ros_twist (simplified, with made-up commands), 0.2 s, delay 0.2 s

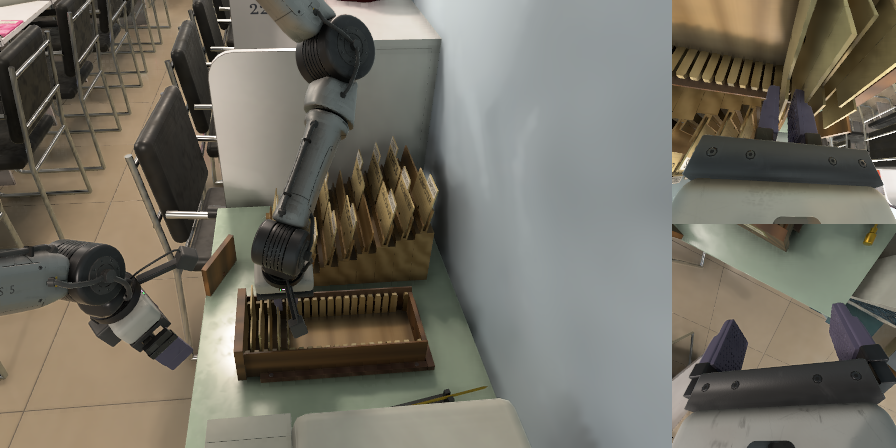R 275 11 197, 2 39 -92, 100 -5 0, 94. L 271 244 100, -24 20 -95, -62 -78 -1, 14. Base. Camera 800 -163 780, -56 56 -61, 70 71 1

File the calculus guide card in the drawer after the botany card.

right_twist: {linear: {x: 0.000, y: 0.000, z: 0.000}, angular: {x: 0.00, y: 0.00, z: 0.00}}
right_gripper: {position: 0.094}
left_twist: {linear: {x: -0.002, y: 0.002, z: 0.059}, angular: {x: 0.00, y: 0.00, z: 0.00}}
left_gripper: {position: 0.014}
cmd_vel: {linear: {x: 0.000, y: 0.000}, angular: {z: 0.00}}
